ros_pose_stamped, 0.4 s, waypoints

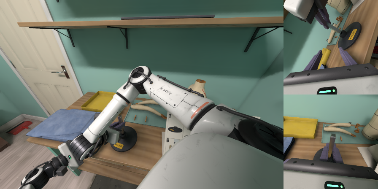R 472 -256 143, 34 -78 -53, -92 -39 -1, 16. L 549 -133 85, 16 -98 -15, -61 2 -79, 75. Base. Head -47 33. Camera 131 -65 593, 57 -61 -55, -73 -68 0
right_pose: {position: {x: 0.4722, y: -0.2562, z: 0.1432}, orientation: {x: 0.729, y: -0.483, z: 0.406, w: 0.264}}
right_gripper: {position: 0.0155}
left_pose: {position: {x: 0.5489, y: -0.1329, z: 0.0854}, orientation: {x: 0.298, y: -0.697, z: 0.633, w: 0.156}}
left_gripper: {position: 0.0752}
base: {forward: 0.0000, left: 0.0000, turn_left: 0.000}
head: {pan: -0.819, tilt: 0.581}

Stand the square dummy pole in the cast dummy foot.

right_pose: {position: {x: 0.4727, y: -0.2580, z: 0.1374}, orientation: {x: 0.729, y: -0.483, z: 0.407, w: 0.265}}
right_gripper: {position: 0.0000}
left_pose: {position: {x: 0.5485, y: -0.1328, z: 0.0853}, orientation: {x: 0.298, y: -0.697, z: 0.633, w: 0.156}}
